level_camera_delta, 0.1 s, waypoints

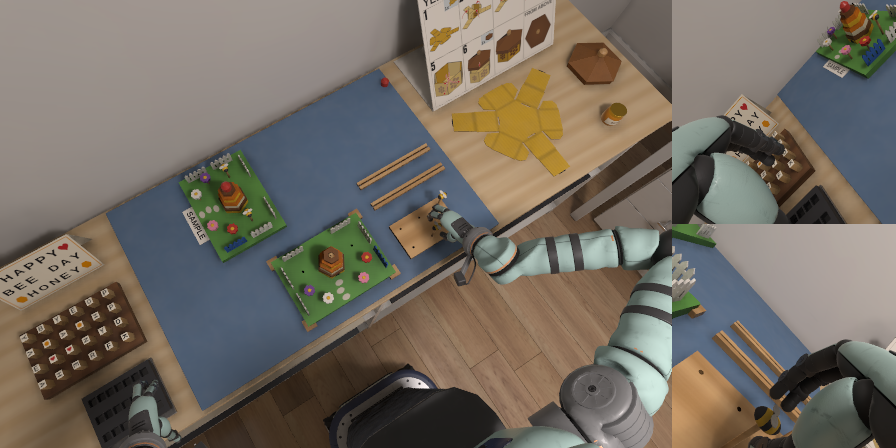R 236 1016 341, -16 95 26, -50 -30 81, 31, tips 13 18 104, 20 62 105, 5 62 105. L -292 847 -46, 0 100 0, 53 0 -85, 81, tips 13 10 103, 18 -89 104, 3 -89 105. Base. Camera 1098, 0 95 32, 100 0 0

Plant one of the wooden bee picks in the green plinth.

R500500500500500500497t500503500i500496500m500496500 L499500500500500500500 B499499500
